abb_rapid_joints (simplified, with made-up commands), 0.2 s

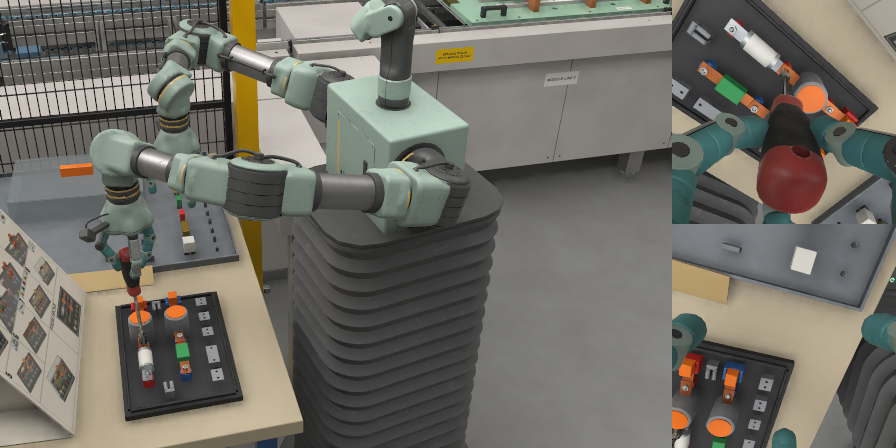R joints 105 56 -95 125 -115 111 57, 397 -256 1079, 0 0 -100, -91 42 0, 103, tips 0 -60 146, 52 30 147, -51 30 147. L joints 107 6 -105 69 -102 102 -2, 564 -1 1095, 0 1 -100, 87 -50 0, 24, tips 0 26 147, 19 -8 147, -9 -11 144. Torso joints 424. Base. Camera 777 1275 2027, -37 -75 -56, -90 43 3
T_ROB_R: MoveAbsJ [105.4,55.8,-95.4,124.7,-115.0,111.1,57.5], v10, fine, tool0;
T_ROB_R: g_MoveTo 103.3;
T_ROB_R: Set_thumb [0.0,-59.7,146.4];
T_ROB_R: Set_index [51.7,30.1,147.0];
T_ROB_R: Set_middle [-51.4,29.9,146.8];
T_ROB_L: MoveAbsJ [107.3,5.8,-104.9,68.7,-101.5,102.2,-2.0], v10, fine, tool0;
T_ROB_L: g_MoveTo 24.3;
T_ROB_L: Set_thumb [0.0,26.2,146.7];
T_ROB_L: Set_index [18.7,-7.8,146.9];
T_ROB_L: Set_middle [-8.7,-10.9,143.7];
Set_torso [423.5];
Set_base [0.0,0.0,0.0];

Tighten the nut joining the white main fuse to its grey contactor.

T_ROB_R: g_MoveTo 103.7;
T_ROB_R: Set_thumb [0.0,-59.8,146.4];
T_ROB_R: Set_index [51.7,30.1,146.9];
T_ROB_R: Set_middle [-51.7,30.0,146.8];
T_ROB_L: MoveAbsJ [108.2,5.9,-106.4,69.3,-99.4,100.2,-40.2], v30, fine, tool0;
T_ROB_L: g_MoveTo 9.5;
T_ROB_L: Set_thumb [-1.0,-0.1,133.8];
T_ROB_L: Set_index [-7.9,13.6,126.5];
T_ROB_L: Set_middle [10.0,2.8,129.5];
